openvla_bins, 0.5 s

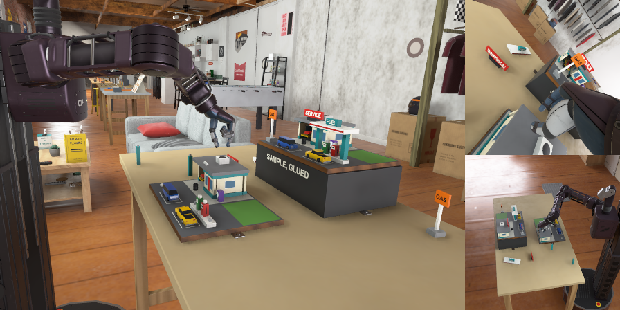R -29 -34 989, 2 99 14, 91 -8 41, 12, tips 13 22 104, 13 57 106, 6 36 62, -8 34 56, -18 33 50. Base. Camera 1187, 3 -97 -25

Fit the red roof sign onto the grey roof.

145 109 226 141 127 135 39 128 128 128 128 128 128 128 128 128 128 128 128 128 128 128 128 128 128
